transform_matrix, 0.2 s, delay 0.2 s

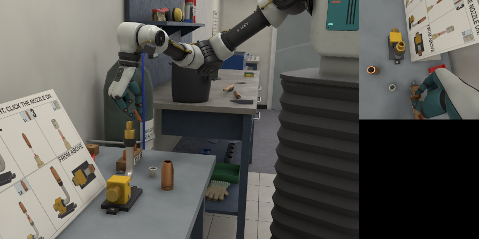R 384 -465 1007, -46 12 -88, 86 -21 -47, 0, tips 15 36 124, 16 57 125, 7 45 62, -10 42 56, -22 42 51. Base. Camera 1182 364 1256, -75 -62 -23, -64 77 2
matrix: 0.243 0.856 -0.457 0.384 0.970 -0.210 0.122 -0.465 0.009 -0.473 -0.881 1.007; gripper: 0.000; thumb: 0.015 0.036 0.124; index: 0.016 0.057 0.125; middle: 0.007 0.045 0.062; ring: -0.010 0.042 0.056; little: -0.022 0.042 0.051
base: 0.000 0.000 0.000

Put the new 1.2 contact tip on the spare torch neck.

matrix: -0.353 0.849 -0.394 0.424 0.921 0.389 0.013 -0.429 0.165 -0.358 -0.919 1.044; thumb: 0.016 0.049 0.120; index: 0.018 0.043 0.120; middle: 0.007 0.044 0.063
